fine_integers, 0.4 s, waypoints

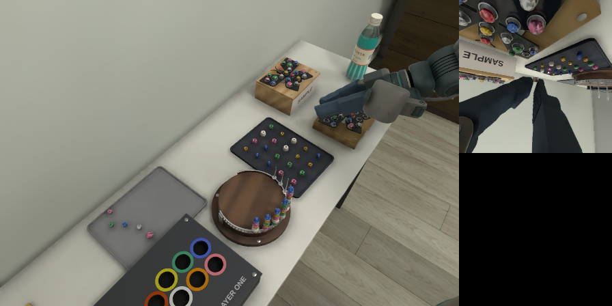R 419 -407 79, 83 23 -50, -16 97 17, 7. Base. Camera 410 145 565, 25 -58 -78, -92 -39 0
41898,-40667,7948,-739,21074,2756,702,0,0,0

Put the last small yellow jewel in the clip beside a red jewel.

35132,-45353,7300,-155,21053,2370,761,-8,-16,0
